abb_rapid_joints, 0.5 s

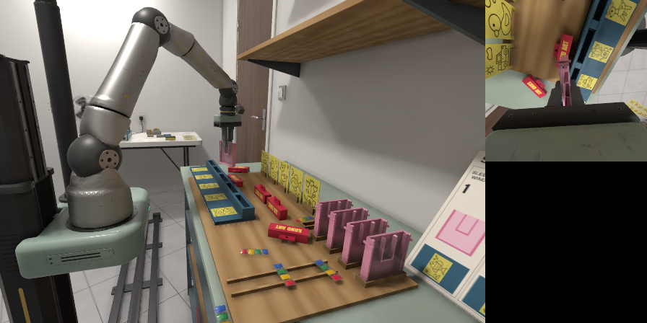R joints -44 24 -7 96 3 61 101, 446 323 170, 0 -1 -100, -91 -42 1, 16. Torso joints 460. Base. Camera 219 -665 364, 28 93 -26, 96 -28 3
MoveAbsJ [-44.0,24.5,-7.0,95.7,2.8,60.6,101.1], vmax, fine, tool0;
g_MoveTo 15.9;
Set_torso [460.0];
Set_base [0.0,0.0,0.0];

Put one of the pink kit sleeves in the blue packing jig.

MoveAbsJ [-56.1,34.1,-8.6,81.1,5.1,65.7,131.1], vmax, fine, tool0;
g_MoveTo 8.2;
Set_base [-0.1,0.3,0.0];
